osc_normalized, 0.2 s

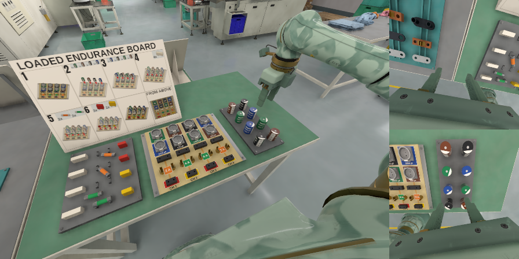R 429 -429 170, 1 0 -100, 21 -98 0, 49. L 415 435 164, 0 0 -100, 1 -100 0, 58. Base. Head -23 50. Camera 144 -30 494, 60 -25 -76, -39 -92 0

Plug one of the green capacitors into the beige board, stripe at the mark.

[0.095, 0.031, 0.000, 0.001, 0.002, 0.226, 0.23, 0.000, 0.000, 0.000, 0.000, 0.000, 0.000, -0.05, 0.000, 0.000, 0.000, 0.000, 0.000]
